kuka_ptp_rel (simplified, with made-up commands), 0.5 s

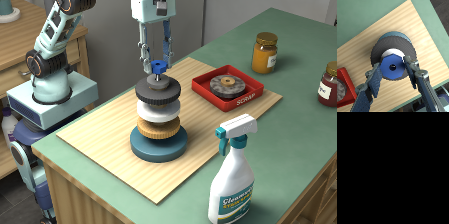R joints -1 31 -3 32 -1 110 -163, 575 -11 289, 11 -4 -99, -32 -95 1, 46. Torso joints 450. Base. Camera 1220 -732 842, -52 62 -59, 76 65 0

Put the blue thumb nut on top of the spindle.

PTP_REL {A1 1.32, A2 0.35, A3 1.62, A4 1.49, A5 0.63, A6 -0.37, A7 -6.84}
GRIP(40.6)
